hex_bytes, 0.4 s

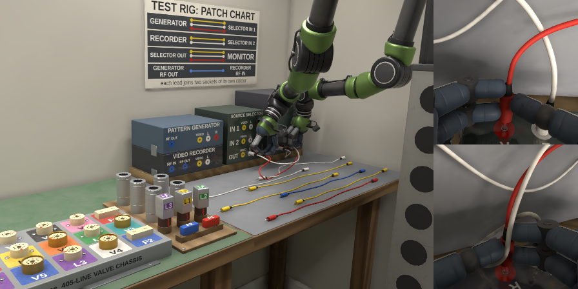R 296 363 1584, -39 88 -27, -56 -46 -69, 4, tips 0 -10 126, 12 11 130, -12 11 130. L 179 366 1480, -10 99 9, -76 -2 -65, 4, tips 0 12 126, 12 -8 129, -12 -10 130. Base. Camera 413, 1 21 98, 100 -3 0

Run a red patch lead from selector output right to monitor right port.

7ED7FC801800800800FFF8008008008008008008008008007EA7F87FF800800800FFF800800800800800800800800800800800800
